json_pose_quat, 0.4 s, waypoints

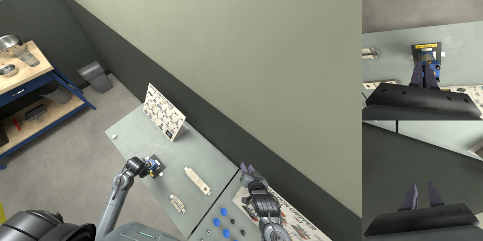R 363 -300 314, 71 0 -71, 0 100 -1, 30. L 219 239 172, 0 0 -100, 72 69 0, 9. Base. Head 15 64. Camera 220 16 992, 42 11 -90, 26 -97 0
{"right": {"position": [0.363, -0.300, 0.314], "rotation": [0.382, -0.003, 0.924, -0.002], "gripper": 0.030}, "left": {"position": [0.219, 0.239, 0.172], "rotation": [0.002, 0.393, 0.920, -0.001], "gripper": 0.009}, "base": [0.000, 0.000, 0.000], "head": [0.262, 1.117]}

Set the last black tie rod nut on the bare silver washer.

{"left": {"position": [0.223, 0.242, 0.172], "rotation": [0.000, 0.618, 0.787, 0.000], "gripper": 0.024}, "head": [0.264, 1.117]}
